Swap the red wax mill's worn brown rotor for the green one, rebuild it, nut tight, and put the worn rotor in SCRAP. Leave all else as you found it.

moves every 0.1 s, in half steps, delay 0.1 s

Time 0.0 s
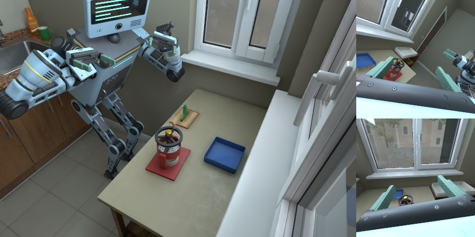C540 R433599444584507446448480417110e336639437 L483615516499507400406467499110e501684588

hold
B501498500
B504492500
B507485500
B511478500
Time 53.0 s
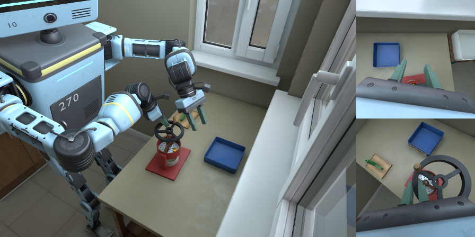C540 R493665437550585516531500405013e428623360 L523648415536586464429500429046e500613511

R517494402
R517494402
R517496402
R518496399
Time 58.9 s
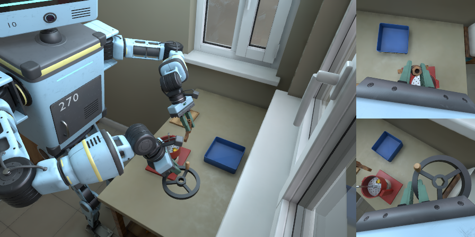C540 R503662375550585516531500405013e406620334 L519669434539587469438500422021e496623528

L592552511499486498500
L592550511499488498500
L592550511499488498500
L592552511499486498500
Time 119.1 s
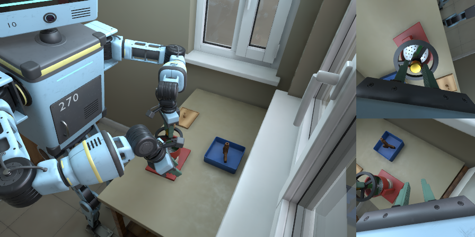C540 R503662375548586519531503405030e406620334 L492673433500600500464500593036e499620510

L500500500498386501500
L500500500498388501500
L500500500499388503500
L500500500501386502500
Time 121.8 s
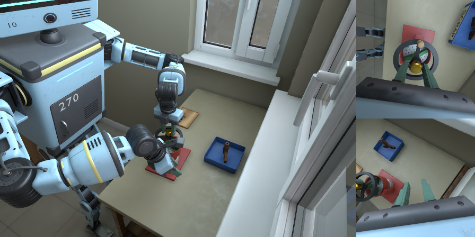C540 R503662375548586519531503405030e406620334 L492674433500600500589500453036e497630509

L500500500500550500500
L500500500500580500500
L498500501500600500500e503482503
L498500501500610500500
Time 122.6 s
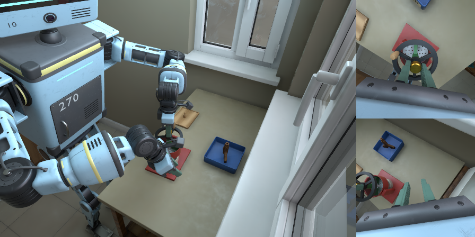C540 R503662375548586519531503405030e406620334 L493674433500600500482500402027e498626510

L498500501500614500500
L499500503500614500500
L499500503500614500500
L499500503502612499500
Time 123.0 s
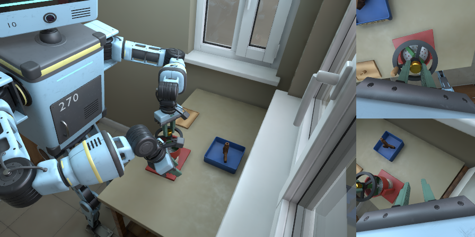C540 R503662375548586519531503405030e406620334 L493674433500600499415500448027e498624510

L499500503502612499500
L499500503502612499500e503484501
L501500502501614497500
L501500502501614497500
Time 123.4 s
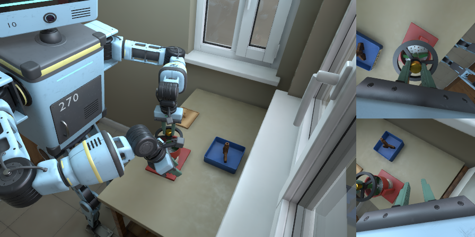C540 R503662375548586519531503405030e406620334 L492674433500600500404500528027e499622510

L501500502499612498500
L501500502499614498500
L501500502501614497500
L501498502501614497500
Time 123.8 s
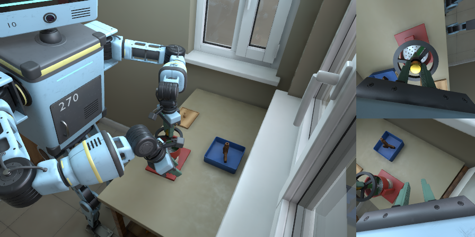C540 R503662375548586519531503405030e406620334 L492674433500600500457500590027e499620510

L501498502499612498500
L501498502500612500500
L501498502500614500500
L500498500499614498500e502486499
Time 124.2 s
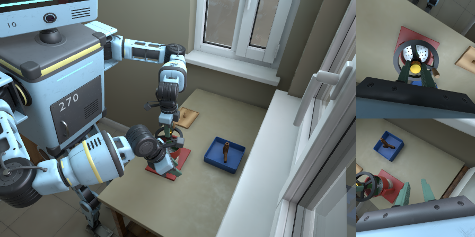C540 R503662375548586519531503405030e406620334 L492674433500600500538500592027e499619510

L500498500499612498500
L500498500499612498500
L500498500502606499500
L500498500500568500500
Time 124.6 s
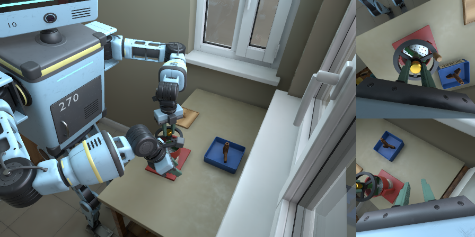C540 R503662375548586519531503405030e406620334 L492674433500600500594500534027e499617510

hold
L500498500499504498500
hold
hold
hold
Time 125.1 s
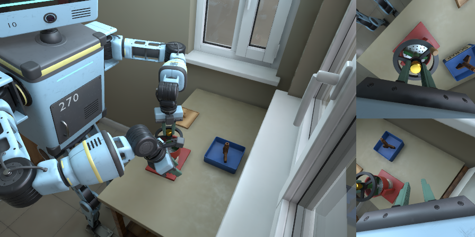C540 R503662375548586519531503405030e406620334 L492674433500600500599500514027e499617510

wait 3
L500496500
hold
hold
L500496500500476500510
L500496500500450500509
L498500501500422500500
L500504500501400502500
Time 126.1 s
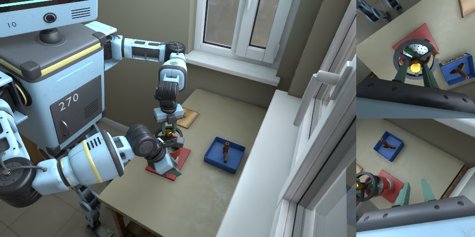C540 R503662375548586519531503405030e406620334 L492673433500600500592500538036e499617510

L500502500501388502500
L500500500500386500500e500500500
L500500500500388500500
L500500500500388500500
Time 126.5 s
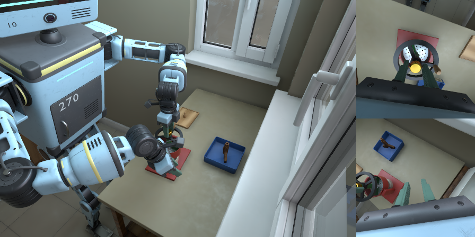C540 R503662375548586519531503405030e406620334 L492674433500600500535500594036e499618510

L500500500501388502500
L500500500498386501500
L500500500498386501500
L498500501500386500500
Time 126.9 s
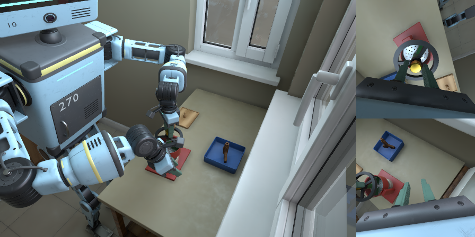C540 R503662375548586519531503405030e406620334 L492674433500600500454500589036e499619510

L500500500500388500500
L500500500500388500500
L500500500499388503500e501502502
L500500500498386501500
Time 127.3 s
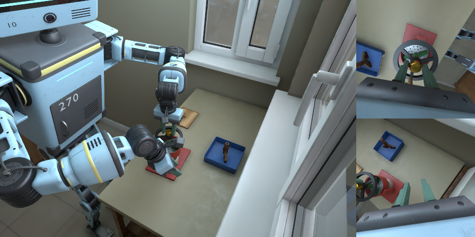C540 R503662375548586519531503405030e406620334 L492674433500600500403500526036e499622510

L500500500500386500500
L500500500500388500500
L500500500501388502500
L500500500500386500500
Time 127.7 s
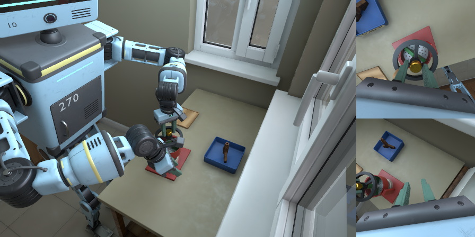C540 R503662375548586519531503405030e406620334 L492674433500600500416500445036e499623510

L500500500500386500500
L500500500500388500500
L500500500498388501500
L500500500498388501500
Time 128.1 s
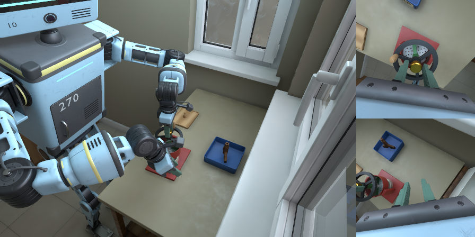C540 R503662375548586519531503405030e406620334 L493674433500600500485500401036e498625510

L500500500501388502500
L500500500501388502500e498506496
L500500500500388500500
L500500500500394500500
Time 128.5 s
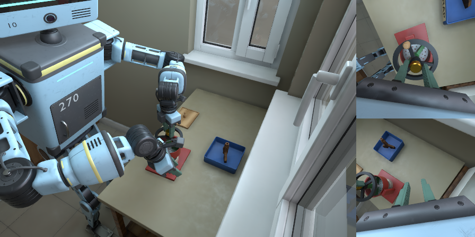C540 R503662375548586519531503405030e406620334 L492674433500600500555500416036e498628510

L498502501500434500500
L500500500500476500500
hold
hold
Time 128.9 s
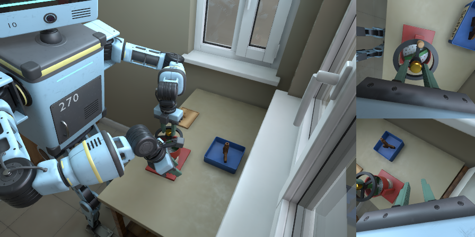C540 R503662375548586519531503405030e406620334 L492674433500600500589500454036e497630510

hold
hold
hold
L500502500
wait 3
L500500500500522500464
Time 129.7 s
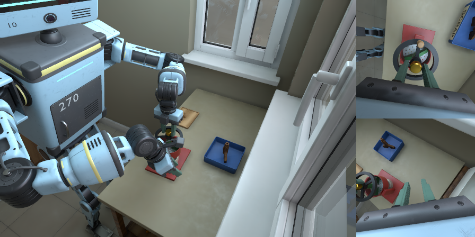C540 R503662375548586519531503405030e406620334 L492674433500600500589500453036e497630510

L500500500500550500500
L500500500500580500500
L498500501500600500500
L500500500500610500500
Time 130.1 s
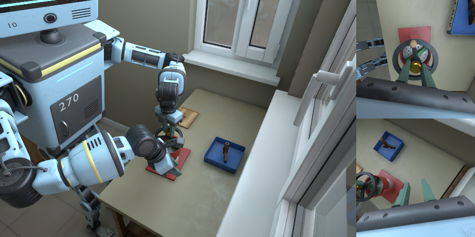C540 R503662375548586519531503405030e406620334 L493674433500600500568500427027e497629510

L498500501502614499500
L498500501499614498500
L498500501499612498500e503482503
L498500501500614500500
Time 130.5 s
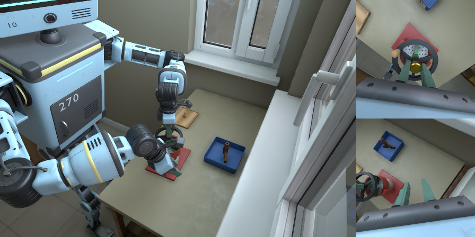C540 R503662375548586519531503405030e406620334 L493674433500600500492500400027e498626510

L498500501500614500500
L499500503500614500500
L499500503500612500500
L501500502501612497500
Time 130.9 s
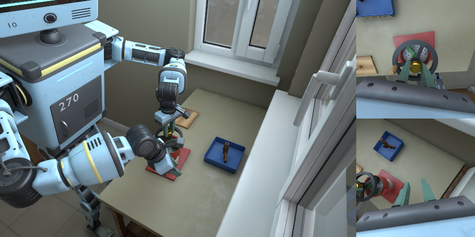C540 R503662375548586519531503405030e406620334 L493674433500600500421500439027e498624510

L501500502501614497500
L501500502499614498500
L501500502499612498500
L501500502501612497500
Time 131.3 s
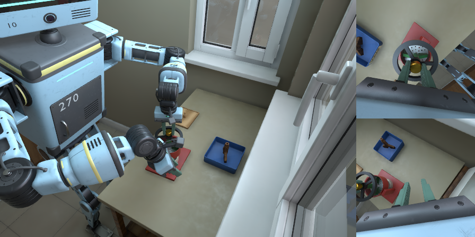C540 R503662375548586519531503405030e406620334 L492674433500600500402500518027e499622510

L501500502501614497500
L501500502501614497500e502484499
L501500502499614498500
L501500502499614498500
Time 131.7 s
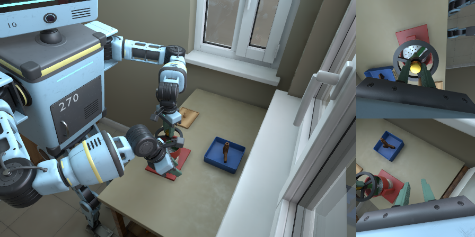C540 R503662375548586519531503405030e406620334 L492674433500600500448500585027e499620510

L500500500499612498500
L500500500499612498500
L500500500499614498500
L500500500500614500500
